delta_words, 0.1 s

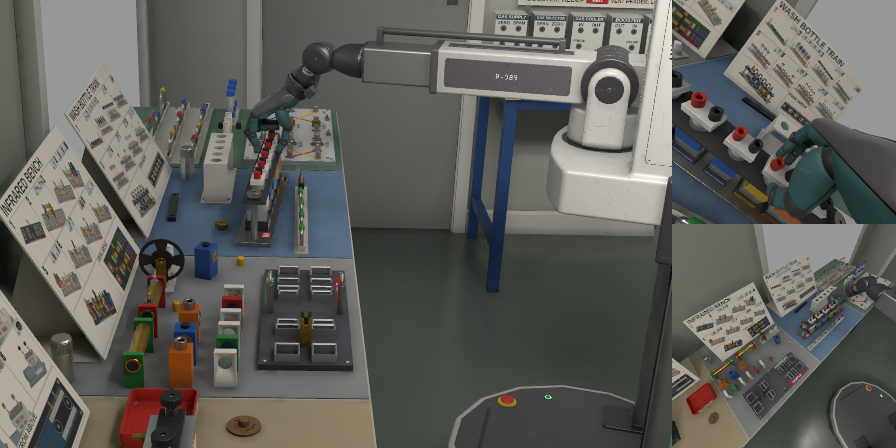R -126 724 2190, 0 100 1, -100 0 3, 34, tips 15 23 122, 24 72 123, 6 72 123, -8 31 78, -18 32 70. Base. Camera 849, 1 38 92, 100 -3 0

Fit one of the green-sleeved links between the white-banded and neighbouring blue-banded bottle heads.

R up 13 open 1t500500500i500500500m500499500r500500500l500500502 B500500500
